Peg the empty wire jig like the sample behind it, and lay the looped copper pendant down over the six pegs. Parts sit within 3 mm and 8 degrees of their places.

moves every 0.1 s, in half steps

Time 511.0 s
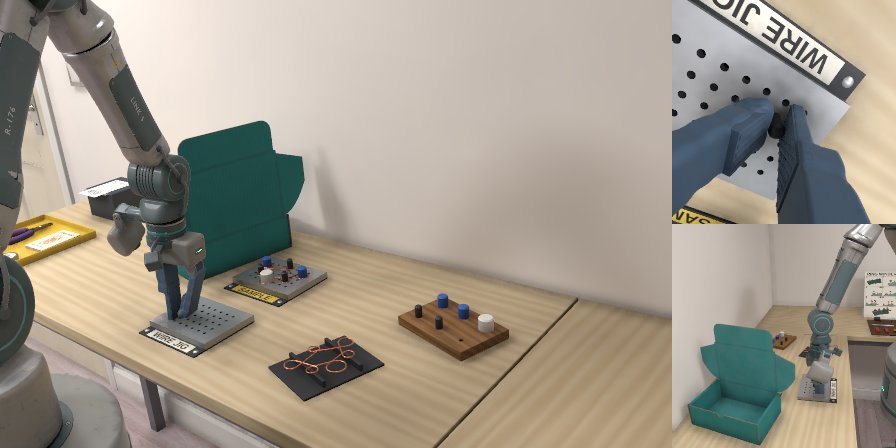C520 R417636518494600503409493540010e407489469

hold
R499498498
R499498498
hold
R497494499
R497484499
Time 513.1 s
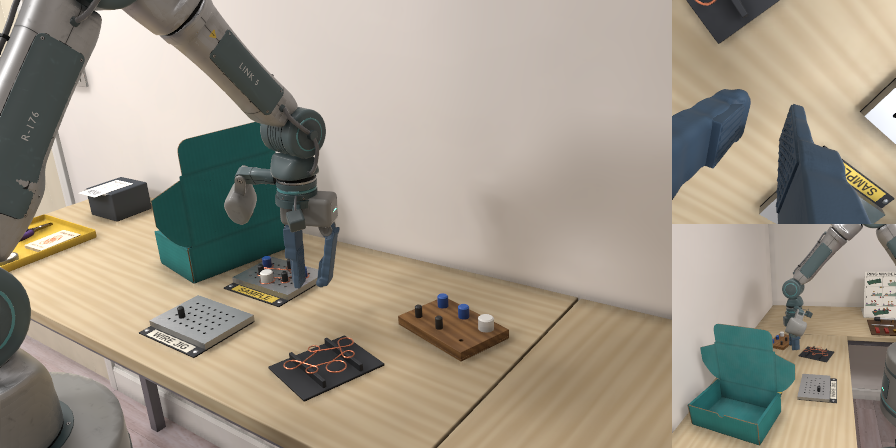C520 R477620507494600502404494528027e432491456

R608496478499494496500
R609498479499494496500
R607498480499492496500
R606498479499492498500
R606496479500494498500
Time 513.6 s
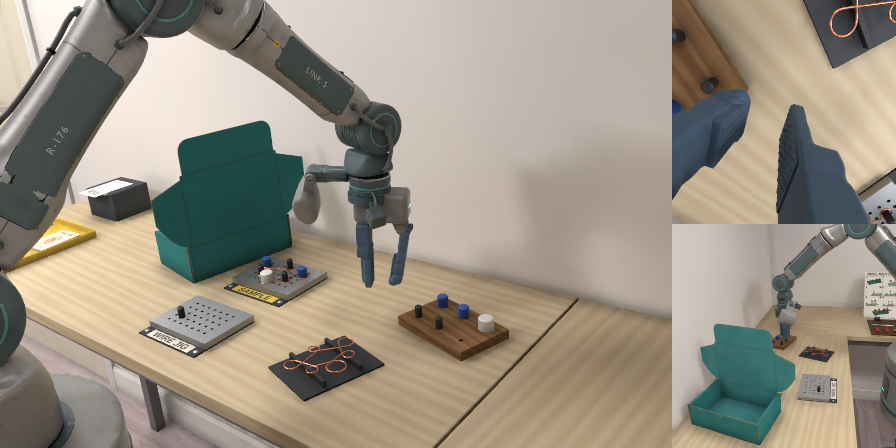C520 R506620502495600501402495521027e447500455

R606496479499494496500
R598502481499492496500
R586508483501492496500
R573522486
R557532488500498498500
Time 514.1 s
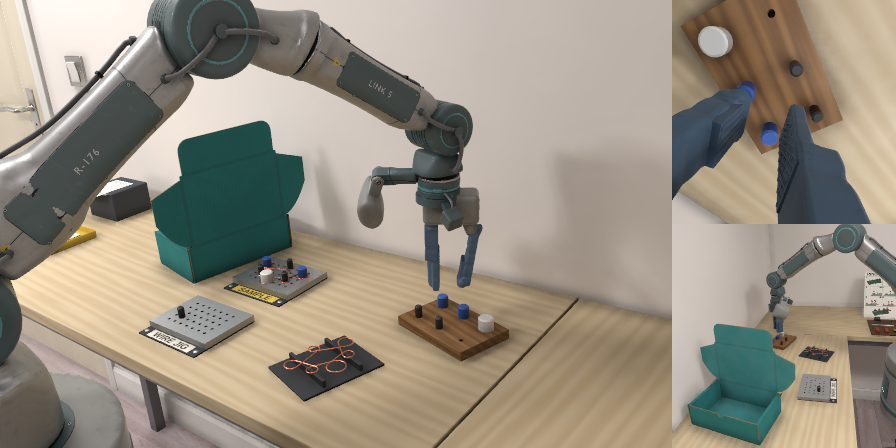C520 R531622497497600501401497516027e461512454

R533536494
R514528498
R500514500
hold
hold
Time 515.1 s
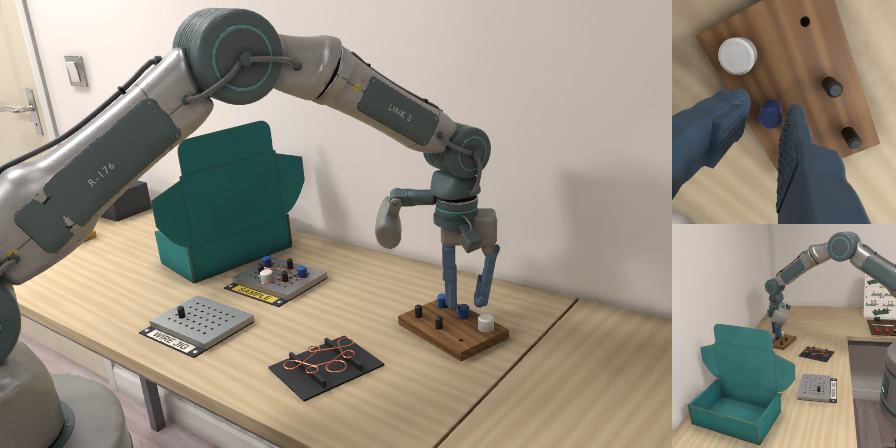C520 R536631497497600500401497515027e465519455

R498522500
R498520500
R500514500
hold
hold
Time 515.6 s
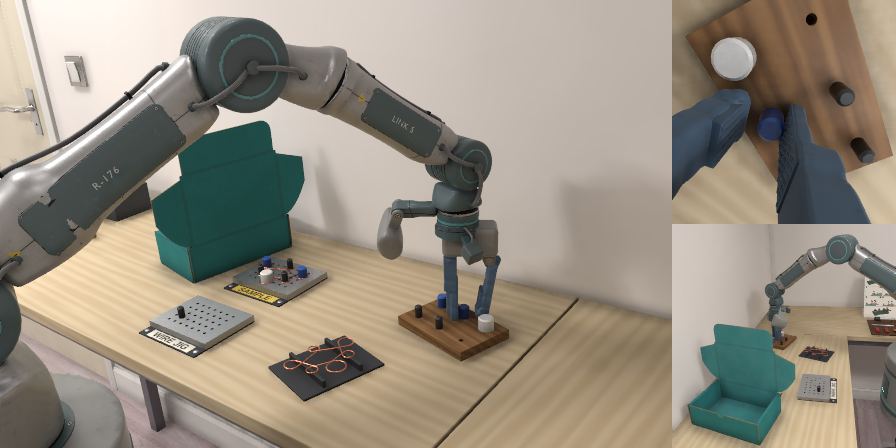C520 R536635497497600500401497515027e467521456

R498496498
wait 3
R496498501
hold
R496496501
R496496501
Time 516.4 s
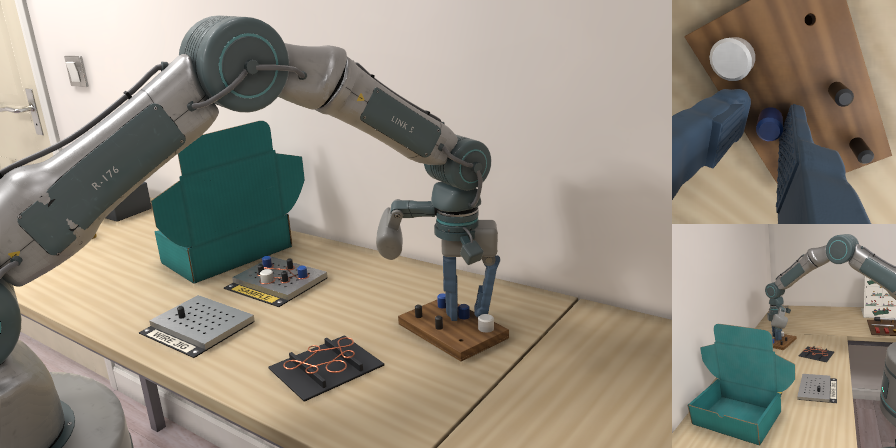C520 R536635497497600500401497516027e466521456

hold
hold
R498496500500500500474
hold
hold
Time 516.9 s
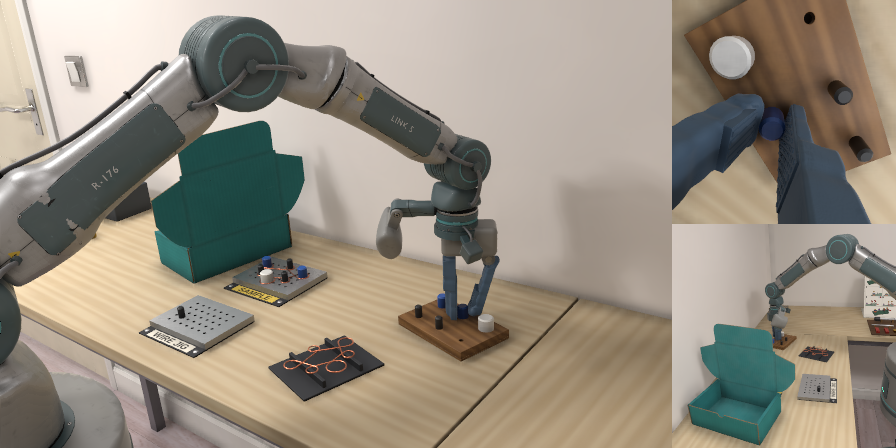C520 R536635497497600500401497515017e466521456

hold
R498494498
R498486498
R498472500
R498460500
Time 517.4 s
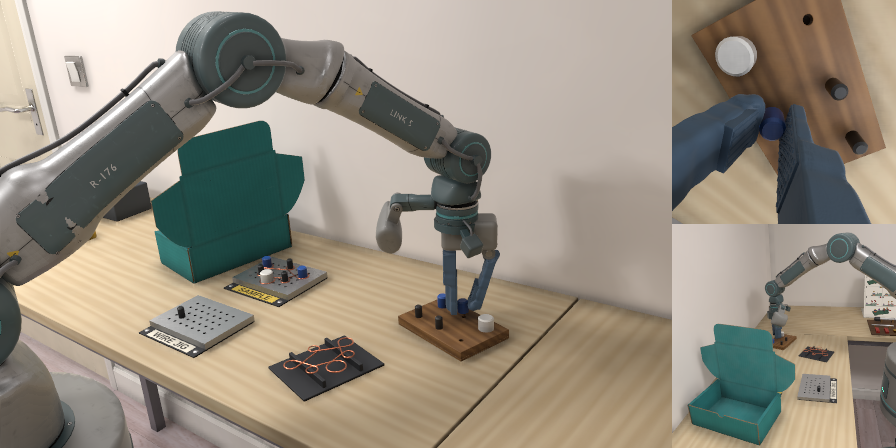C520 R536632497497600500401497515016e466520456

R482450501
R456442505
R427446512
R403466516
R389486516
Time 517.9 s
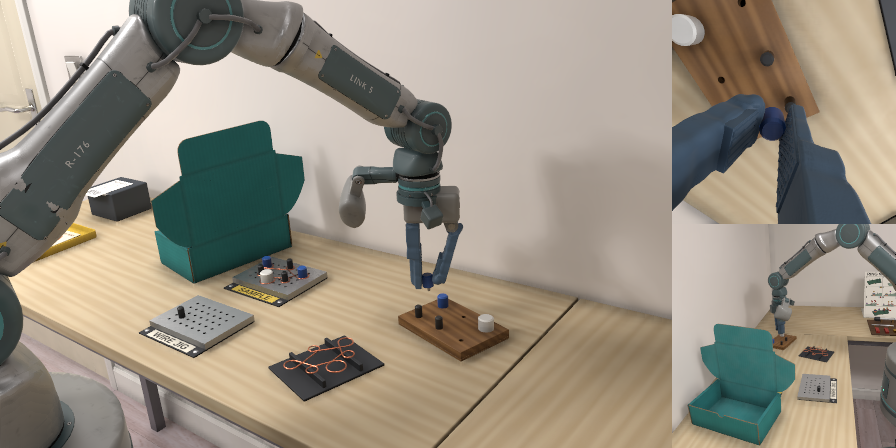C520 R520621499498600500401498516016e455507454

R385496517
R385498517
R385498517
R385496517
R385498517
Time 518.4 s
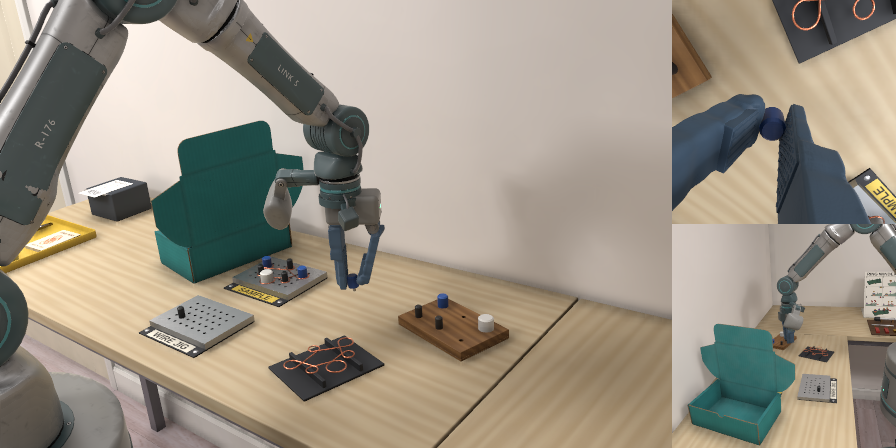C520 R490620504498600500401498516016e439494455

R386498519
R388498519
R388498519
R388498521
R389498526
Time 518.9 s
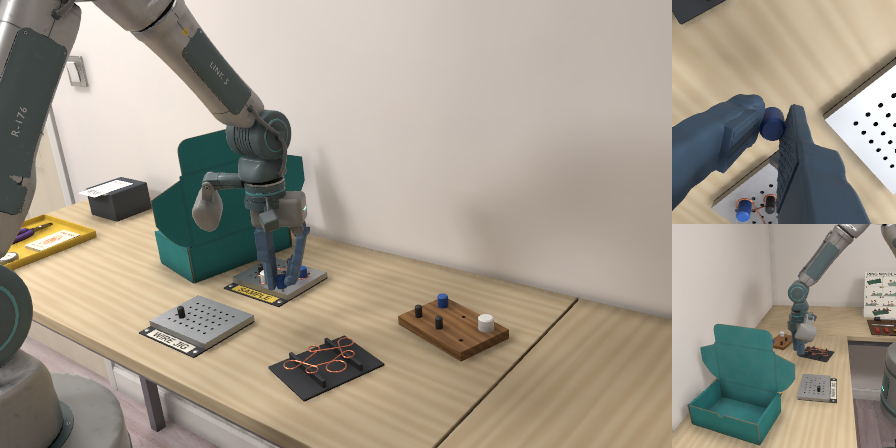C520 R460621509498600500401498516016e424487456

R389498530
R390498534
R393498538
R396500544502500502500
R400504545
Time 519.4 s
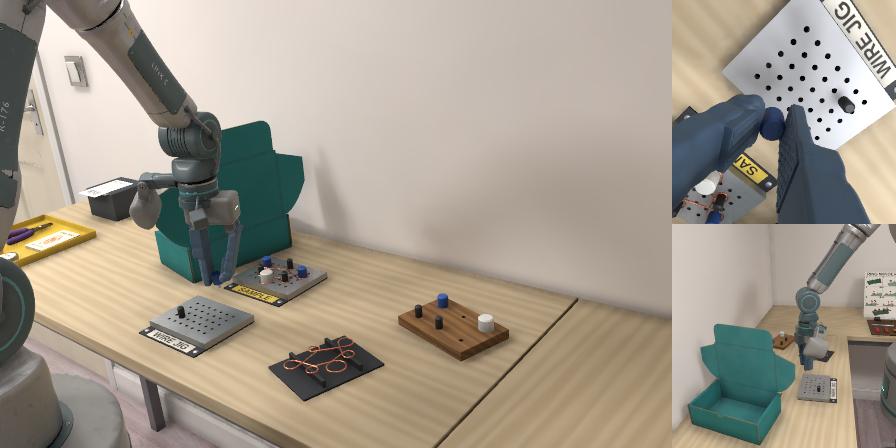C520 R432621519498600500401498516016e411485460

R411514541
R429528534
R451536522
R476534512
R492522503
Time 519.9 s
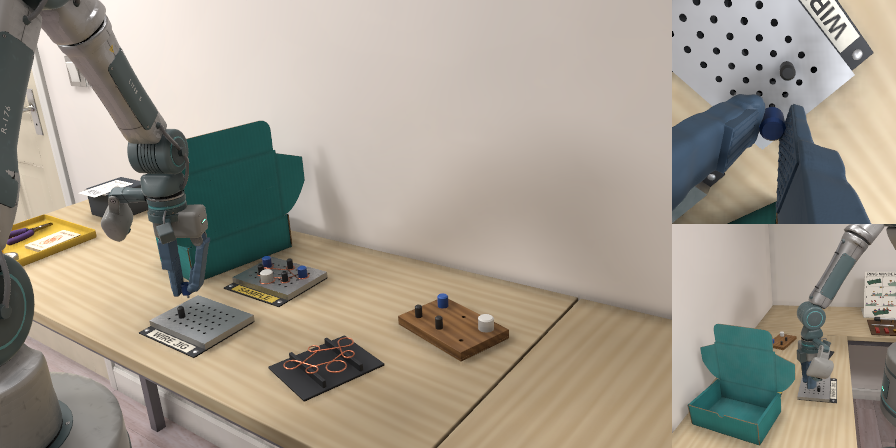C520 R419629526497600500401497516016e405489468

R500510500
hold
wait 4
R501498496
hold
hold
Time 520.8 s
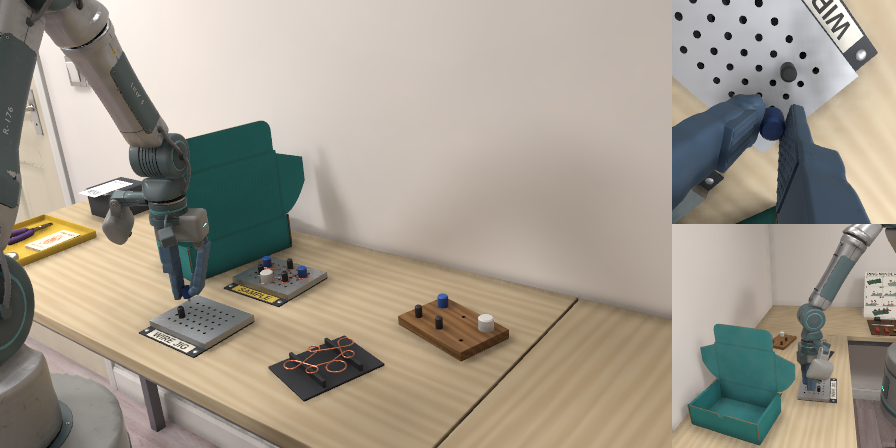C520 R419630526497600500401497516016e405489469

hold
R500504498
R500510498
R500514498
R500512498
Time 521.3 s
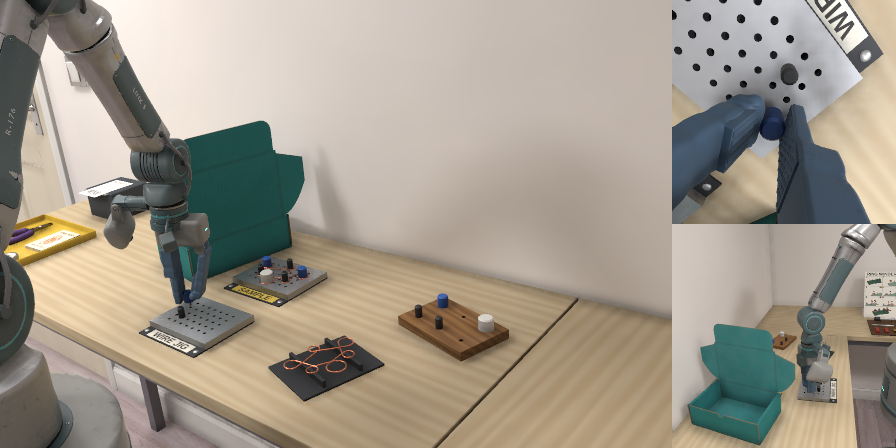C520 R419632526497600500401497516016e406491471

R500510498
R500510498
R500510498
R500508498
hold
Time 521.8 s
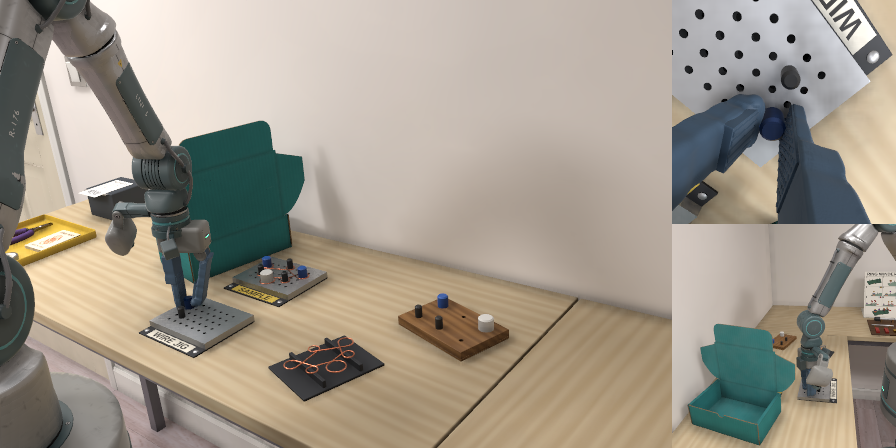C520 R419635526497600500401497516016e406492473

R499500496
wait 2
R500500498500500500510
hold
R498500498
hold
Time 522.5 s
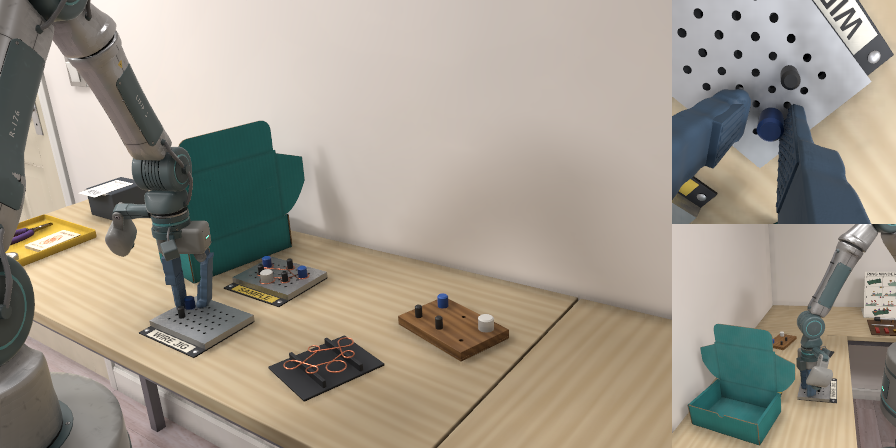C520 R419636526497600500401497516026e406492473

R499496496
R499494496
R500488498
R500480498
R502464498
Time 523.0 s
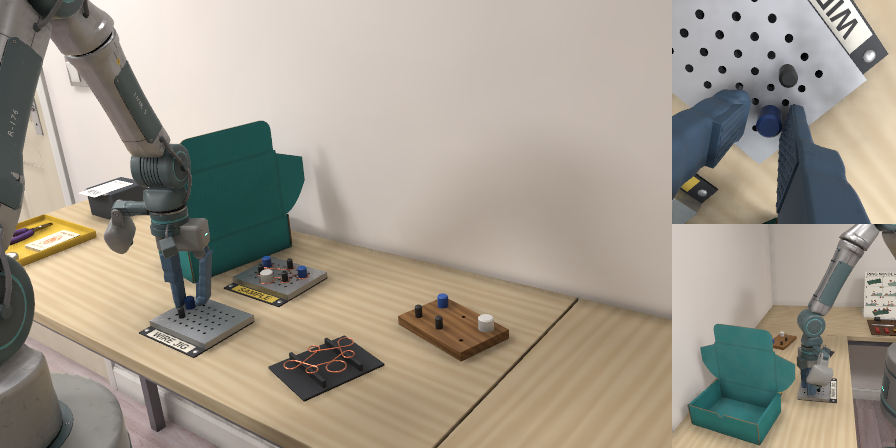C520 R418634526497600501401497516026e406491472

R505444495
R524436484500502500500
R553446465500506500500
R579464450500510500500
R589482445500514500500
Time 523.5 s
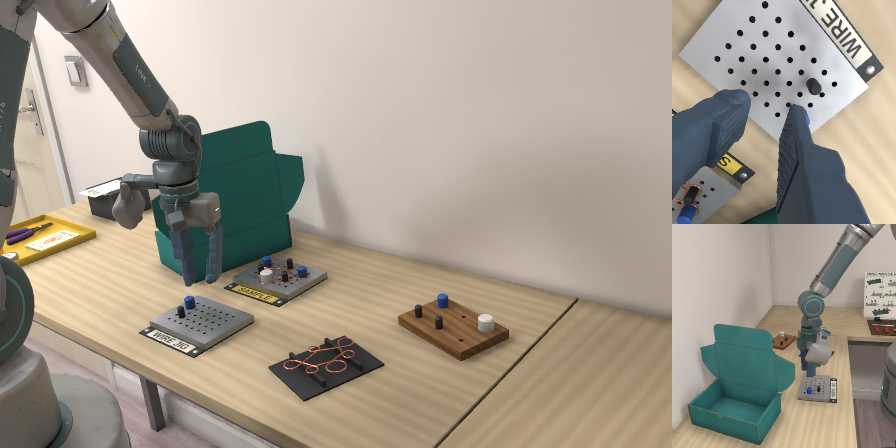C520 R428621520497600501402497519026e408485461

R592492444498516500500
R593496441498516499500
R594498443499514498500
R594498446499512498500
R598498453499514498500
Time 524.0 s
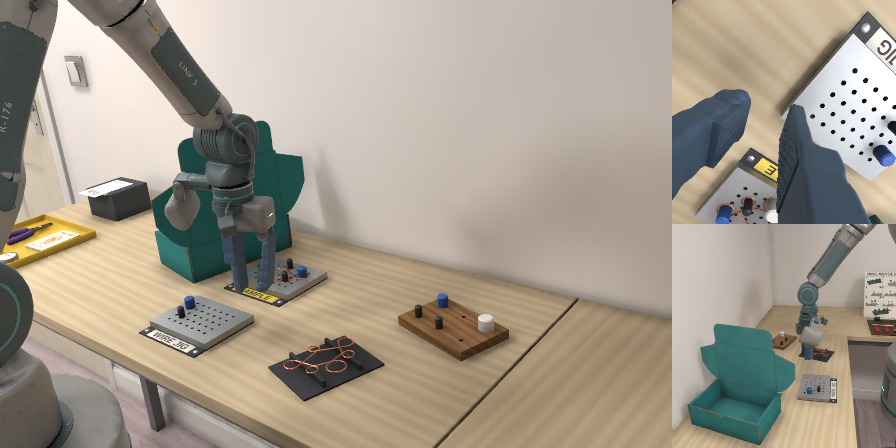C520 R453620506497600501405497532026e419484454

R603498461499514498500
R604498471499514498500
R606498480499514498500
R607498490499516498500
R608498499499516498500
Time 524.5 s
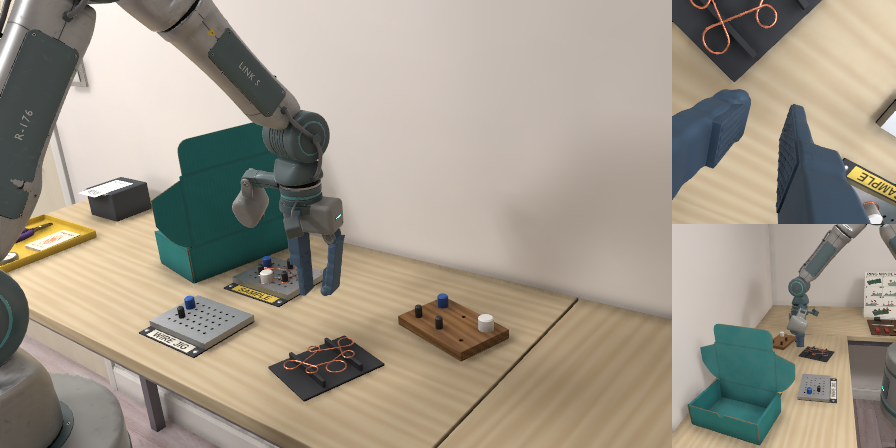C520 R478620500497600502410496543026e432489452

R607498508499514498500
R606496514499512498500
R604496520499514498500
R603496524501514497500
R601500523501514497500
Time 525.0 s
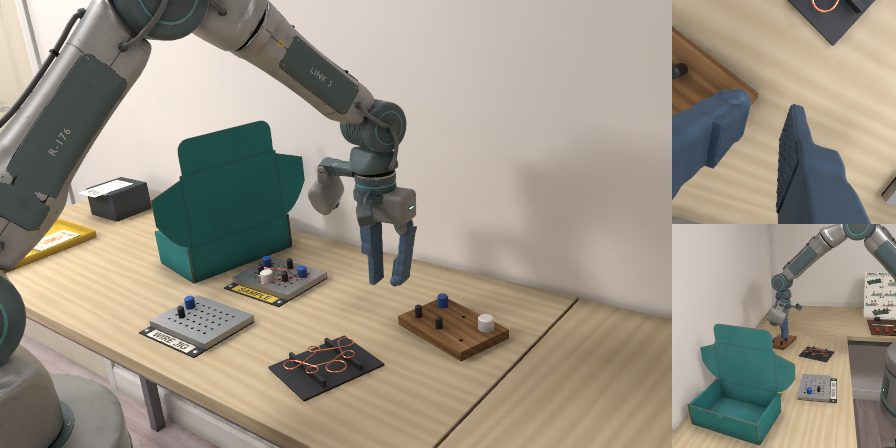C520 R509620504497600501417497555026e448501456

R594506520501516497500
R582516518500514497500
R565530516500508497500
R544534510
R521532506
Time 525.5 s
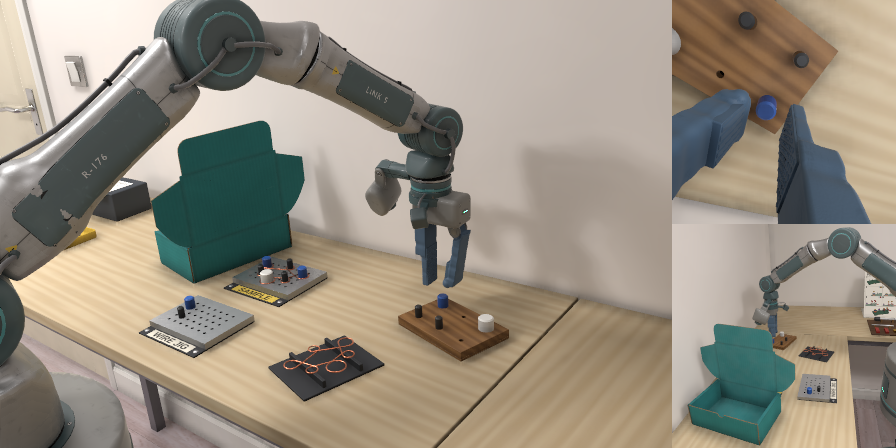C520 R529626508497600501422497563026e460516460

R504520502
R497508500
hold
hold
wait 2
R496498501
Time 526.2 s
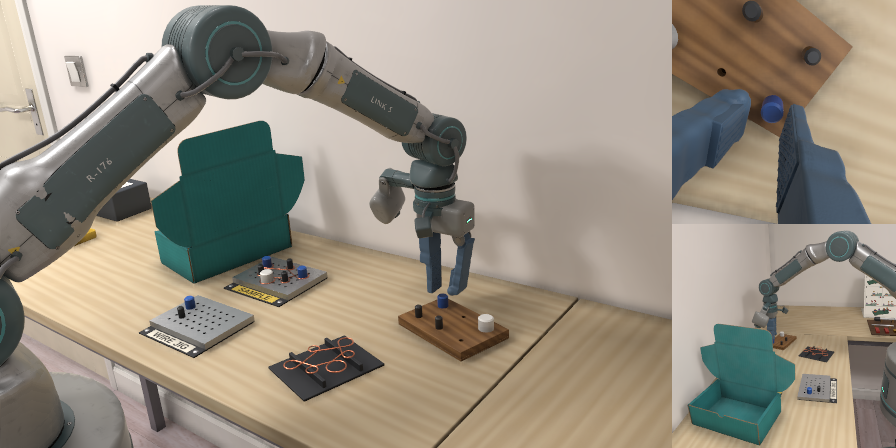C520 R530629509498600502422498563026e461518461

hold
hold
hold
R497506500
R496514498
R496522498
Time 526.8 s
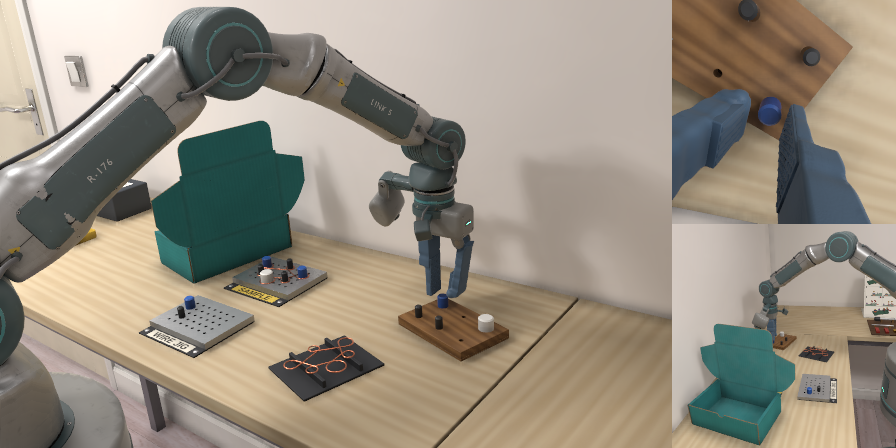C520 R529630509498600502422498563026e462519461

R499520498
R499518498
R500512497
R499506498
hold
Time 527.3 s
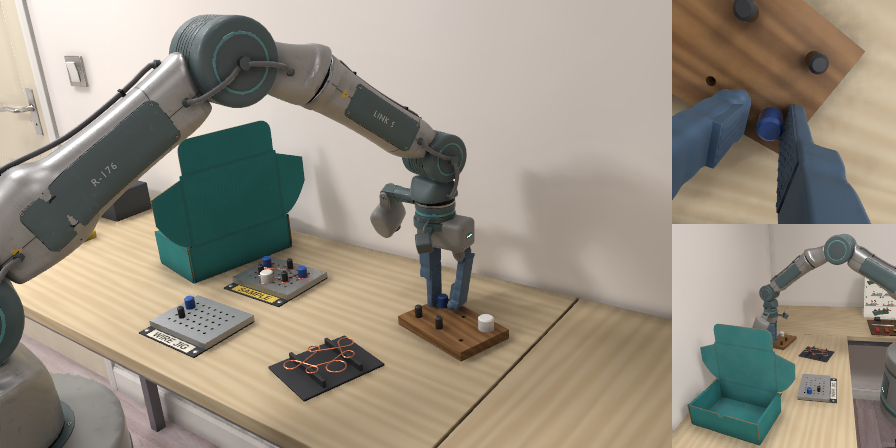C520 R530635508498600502422498563026e463521462

hold
hold
R499496498500500500474
hold
hold
R497498500
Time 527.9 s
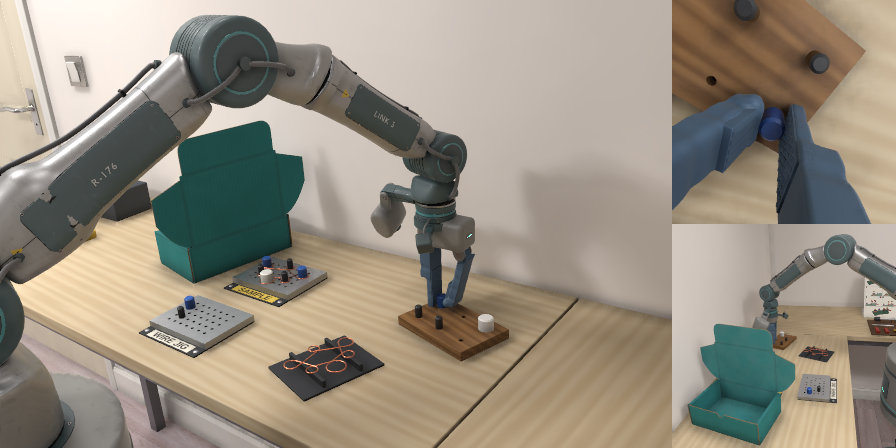C520 R530635508498600502422498563017e463521462

hold
hold
R497494500
R497486500
R497474500
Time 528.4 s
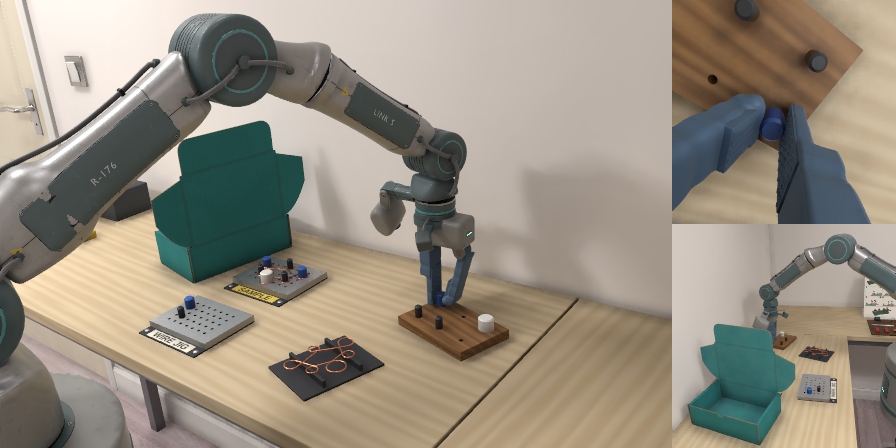C520 R530633509498600502422498563016e463520461

R497464500
R486452499
R464440501
R434444502
R407464504
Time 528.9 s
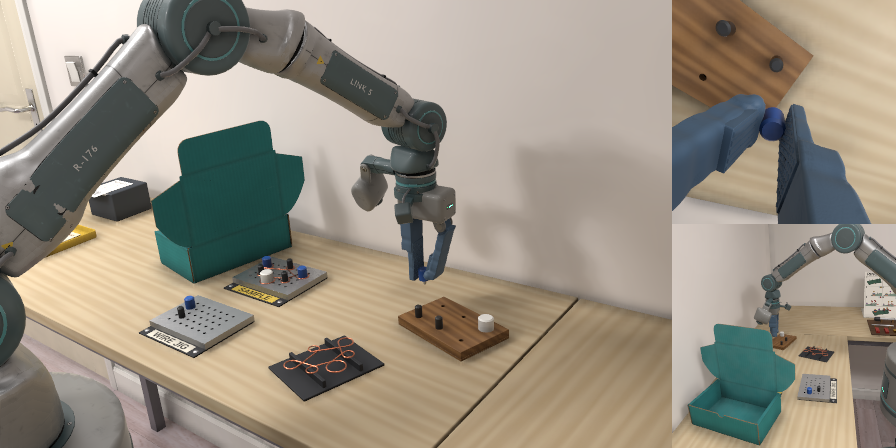C520 R523622509499600502422498563016e456510459

R393484502
R387494505
R387498504
R389498503
R389498503
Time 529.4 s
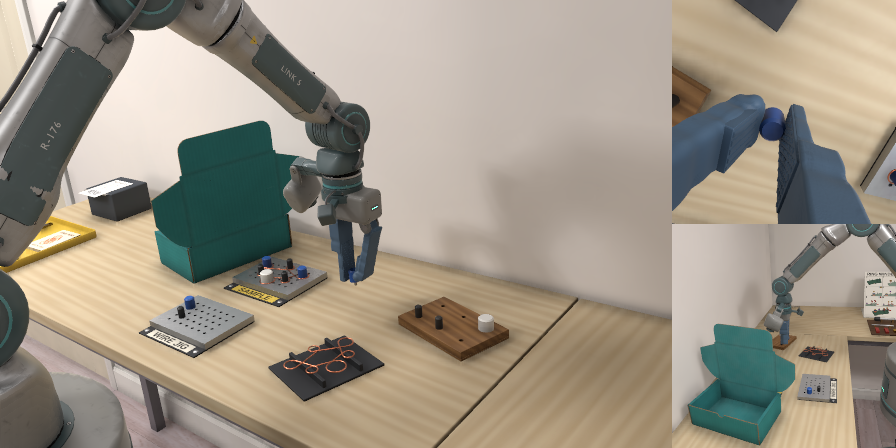C520 R494621510499600501422498563016e440496458

R389498503
R389498503
R389496503
R389498503
R389498503
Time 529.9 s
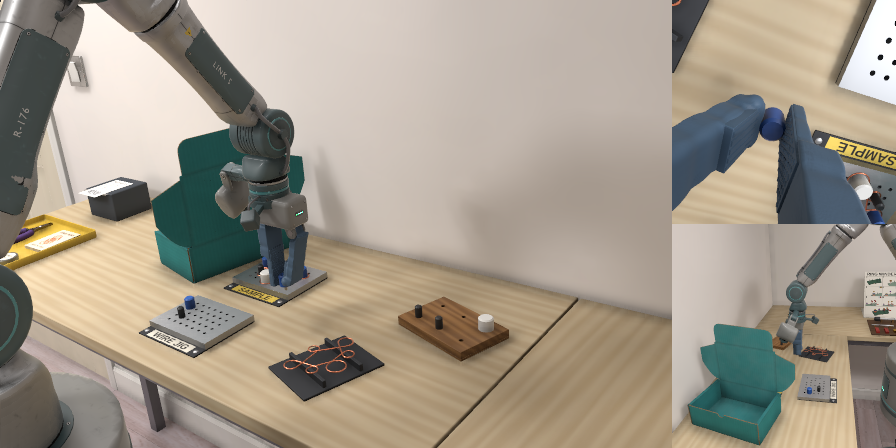C520 R462621511499600501422498563016e425488457

R394500504
R402504503
R414516503
R429530501
R450536499
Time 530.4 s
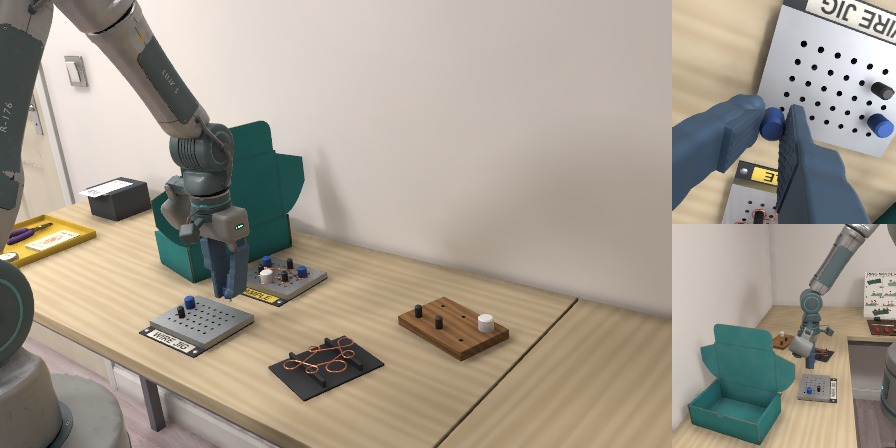C520 R440625512499600501422498563016e414485459

R476532499
R492522499
R497510497501500502500
hold
hold
